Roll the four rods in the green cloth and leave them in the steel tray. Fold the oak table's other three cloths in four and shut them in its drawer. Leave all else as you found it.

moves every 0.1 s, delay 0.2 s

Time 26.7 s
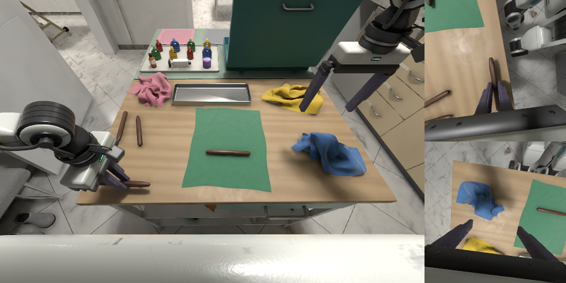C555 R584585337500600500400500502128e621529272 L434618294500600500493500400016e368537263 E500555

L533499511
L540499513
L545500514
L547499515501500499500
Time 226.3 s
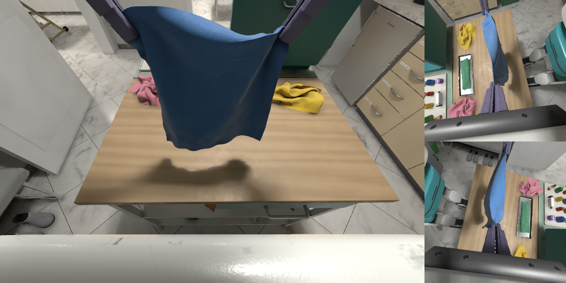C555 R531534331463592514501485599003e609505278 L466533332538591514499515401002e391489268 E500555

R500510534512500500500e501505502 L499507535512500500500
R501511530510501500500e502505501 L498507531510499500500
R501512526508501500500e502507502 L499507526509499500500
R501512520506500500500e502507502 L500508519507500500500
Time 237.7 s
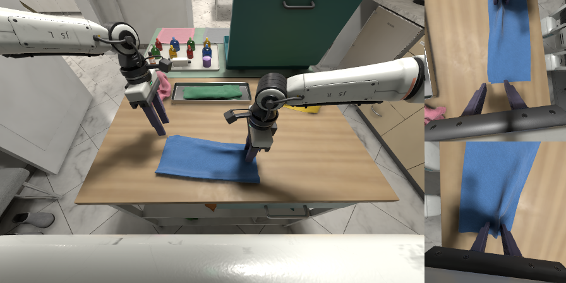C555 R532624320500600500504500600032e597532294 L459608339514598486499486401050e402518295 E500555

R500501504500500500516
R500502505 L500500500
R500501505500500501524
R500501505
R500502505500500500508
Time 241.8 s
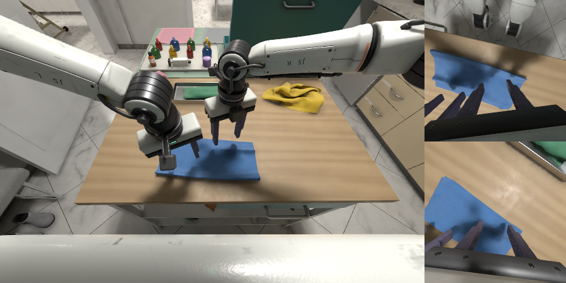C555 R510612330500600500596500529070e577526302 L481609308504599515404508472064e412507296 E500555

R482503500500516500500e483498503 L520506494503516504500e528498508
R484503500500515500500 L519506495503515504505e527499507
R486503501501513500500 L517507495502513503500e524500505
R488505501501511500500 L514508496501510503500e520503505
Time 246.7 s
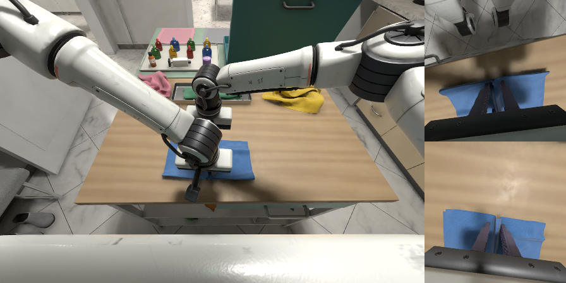C555 R497624330500600500600500491030e564532304 L495623304502598521400500509031e434514303 E500555

hold
hold
L500501500500500500490
hold
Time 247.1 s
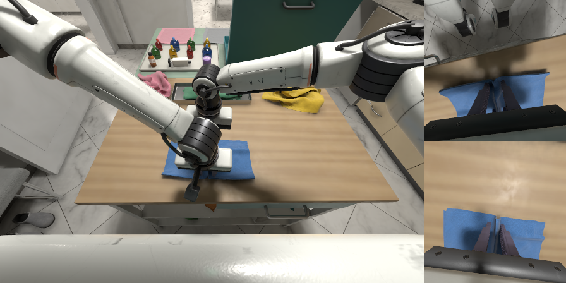C555 R498624330500600501600500491025e564532304 L495623304502598521400500509024e434514303 E500555

hold
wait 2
R500502500499500500490 L500501500500500500490
hold
hold
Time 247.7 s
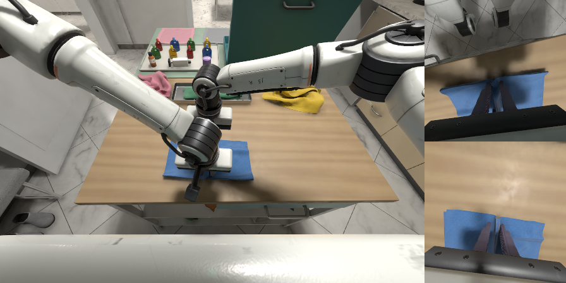C555 R498624330500600500600500491025e564532304 L495623304502598521400500509015e434514303 E500555

hold
R500502500500500500497
hold
hold
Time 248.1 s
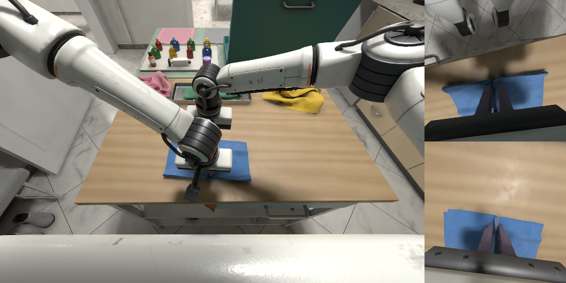C555 R498624330500600500600500491014e564533304 L495623304502598521400500509015e434514303 E500555

hold
R500502500500499500493 L500501499500500500493
R500502500500500500493 L500501499500500500493
R500502501500500500500 L500501500500500500493
hold
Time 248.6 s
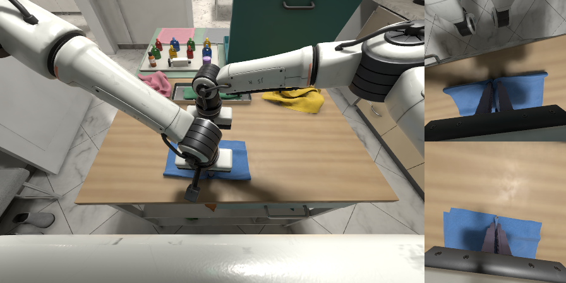C555 R498624330500600500600500491005e564532304 L495623304502598521400500509015e434514303 E500555

hold
hold
hold
L500502499499500500495
L500502499
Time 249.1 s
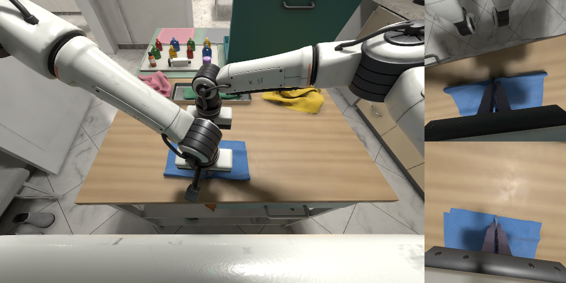C555 R498624330500600500600500491005e564532304 L495623304502598521400500509008e434514303 E500555

hold
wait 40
R500498501 L500499499
R500492501 L500493499
R500485501 L500486499
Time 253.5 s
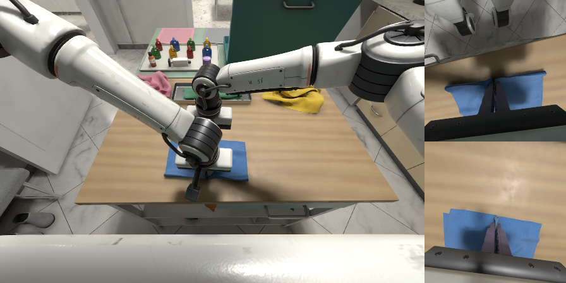C555 R498624330500600500600500491005e564532304 L495623304501598521400500509006e434514303 E500555

R500480500 L500481498
R500478500 L500478499
R499478500 L500478500e494485494
R500481500 L500481500500500500490e496486494
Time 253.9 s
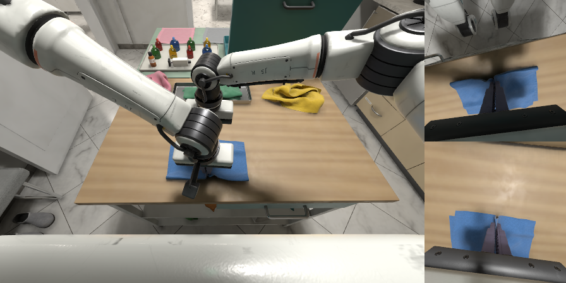C555 R498616330500600500600500491005e565528304 L495615304502598521400500509004e431509301 E500555

R500484500 L500485499
R500489501 L500489499
L500495500
hold
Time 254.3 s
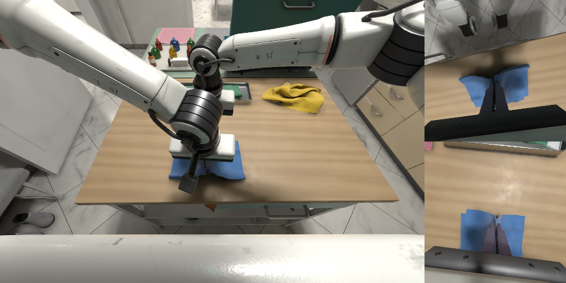C555 R498609330500600500600500491005e566524303 L495608304502598521400500509003e430504299 E500555

R500500500
hold
hold
hold
R503489501500500499500 L502489500500500498500
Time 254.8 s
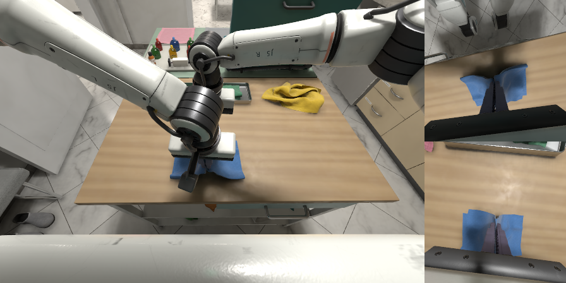C555 R498608330500600500600500491005e566524303 L495608304502598521400500509003e430504299 E500555

R505477500 L505477500500501497500
R506468499500500498500 L507468499500501496500
R507464499500500497500 L508464499499501496500
R508463500500500497500 L508463499500501495500
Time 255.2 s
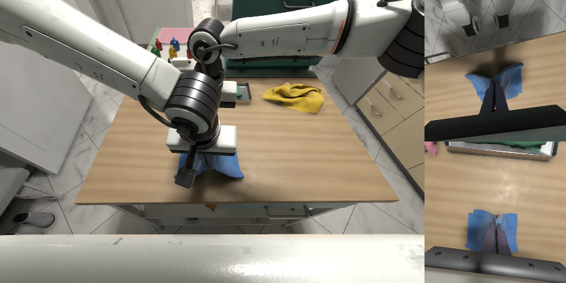C555 R499600330502600500600498491005e567520302 L497599304506598521401504509003e426501297 E500555

R509465499500500497500 L510465499500501494500e488487489
R510472499500500496500 L512472499500502494500
R512480500500500496500 L513480499500502494500
R515490499500500496500 L516490499499501493500
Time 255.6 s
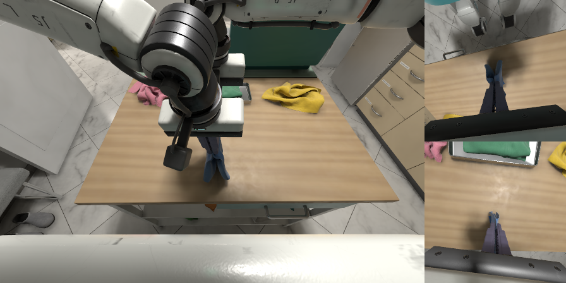C555 R503585330507600500599493491005e568512300 L502584303514597521401512512003e420496293 E500555

R519496499500500496500 L521496499499501492500
R526498499500500495500 L527498498500502491500
R532498499500499495500 L533498498500502489500
R537498498500499495500 L538498498499502488500e510507507
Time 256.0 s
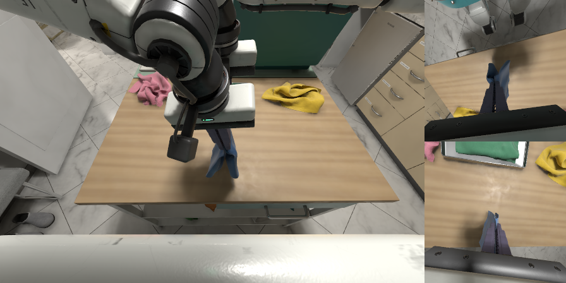C555 R512581329513599500599487491005e572509299 L511581303526595520404524513003e421497294 E500555

R541499498500499494500 L542499497499502487500e515507507
R545499498499499494500e525494490 L545499497499501486500
R547498498499498494500 L548498497499501486500
R548498498500498494500 L550498497499502486500
